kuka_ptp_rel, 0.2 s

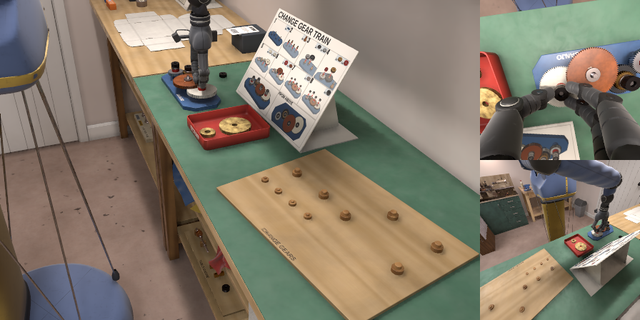R joints 92 6 -108 107 -72 -3 104, 594 144 938, -1 1 -100, 7 100 1, 17, tips 0 -21 176, 15 19 177, -15 18 177. Torso joints 820. Base. Camera 317 -1288 1571, 23 81 -54, 96 -27 1

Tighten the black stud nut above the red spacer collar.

PTP_REL {A1 -1.33, A2 0.40, A3 1.47, A4 -0.05, A5 -1.53, A6 -1.08, A7 20.72}
GRIP(1.7)
